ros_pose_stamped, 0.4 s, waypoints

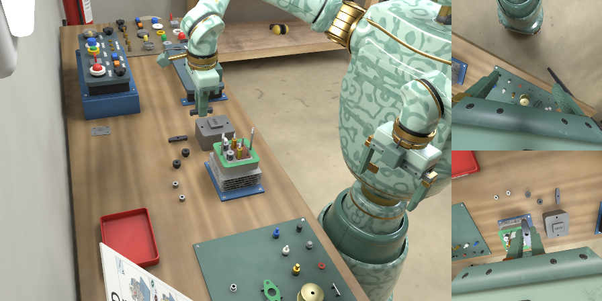R 510 -280 198, -1 0 -100, -28 -96 1, 15. L 340 137 198, 0 -1 -100, 0 100 -1, 110. Base. Camera 957 372 740, -48 -59 -65, -80 59 6
right_pose: {position: {x: 0.5097, y: -0.2798, z: 0.1976}, orientation: {x: 0.990, y: -0.143, z: -0.007, w: 0.002}}
right_gripper: {position: 0.0155}
left_pose: {position: {x: 0.3397, y: 0.1375, z: 0.1981}, orientation: {x: 0.000, y: 1.000, z: -0.004, w: 0.000}}
left_gripper: {position: 0.1100}
base: {forward: 0.0000, left: 0.0000, turn_left: 0.000}

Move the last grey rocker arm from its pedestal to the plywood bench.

right_pose: {position: {x: 0.5688, y: -0.3788, z: 0.0847}, orientation: {x: 0.990, y: -0.143, z: -0.005, w: 0.005}}
right_gripper: {position: 0.0005}
left_pose: {position: {x: 0.3396, y: 0.1376, z: 0.1981}, orientation: {x: 0.000, y: 1.000, z: -0.004, w: 0.001}}
